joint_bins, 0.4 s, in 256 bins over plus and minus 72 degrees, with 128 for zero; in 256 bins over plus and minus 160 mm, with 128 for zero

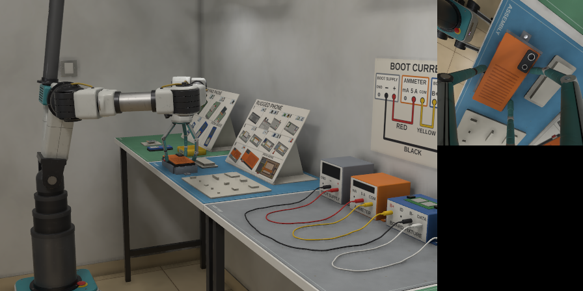R joints 100 32 -89 98 -88 92 -113, 523 -40 45, 1 0 -100, 100 -2 1, 104, tips 0 -65 199, 47 29 199, -47 29 199. Torso joints 243. Base. Camera -232 -2102 518, 40 90 -19, 91 -41 0

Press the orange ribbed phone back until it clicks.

128 128 128 128 128 128 128 184 128 124 128 137 132 128 120 133 128 128 128 128 128
